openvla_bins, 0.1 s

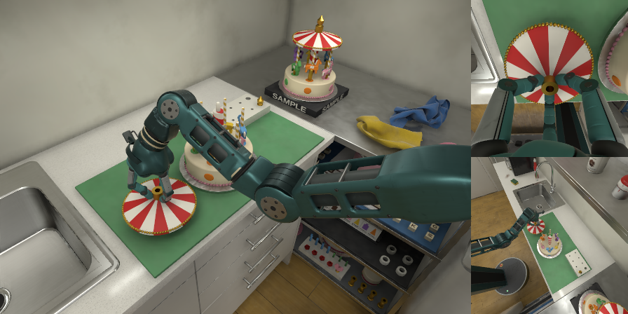R -187 86 746, -2 75 66, 97 -15 20, 23, tips 0 -19 152, 17 10 152, -17 10 152. Base. Camera 654, 2 -75 -66

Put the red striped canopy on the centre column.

129 112 116 128 137 136 13 128 129 127 127 127 127 129 127 127 128 128 128
